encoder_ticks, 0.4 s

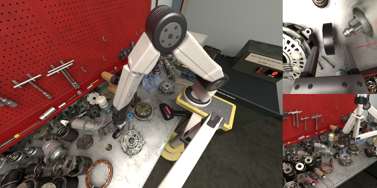R joints -50 47 111 52 14 -89, 370 370 71, 0 30 -95, 100 0 0, 44. Camera 156 421 639, 38 -48 -79, -79 -62 0
1477,2577,3310,2637,2212,1030,44

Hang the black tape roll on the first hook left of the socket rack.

1473,2584,3304,2634,2208,1036,44
